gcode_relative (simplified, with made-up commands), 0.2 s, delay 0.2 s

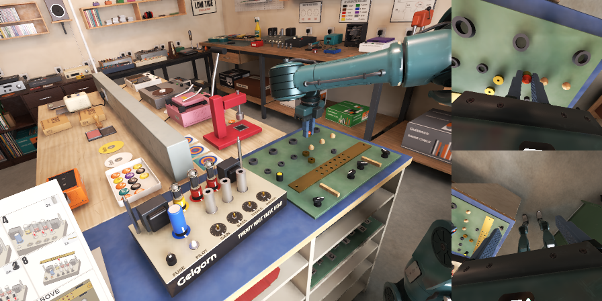R 480 -10 324, 0 0 -100, 0 -100 0, 110. L 421 440 66, 1 0 -100, 73 -69 1, 19. Base. Camera -475 520 542, 82 24 -52, 21 -97 -12

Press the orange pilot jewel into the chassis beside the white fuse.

T2 G91 G1 X-44.2 Y16.6 Z6.9 A0.0 B0.0 C0.0 S9.1
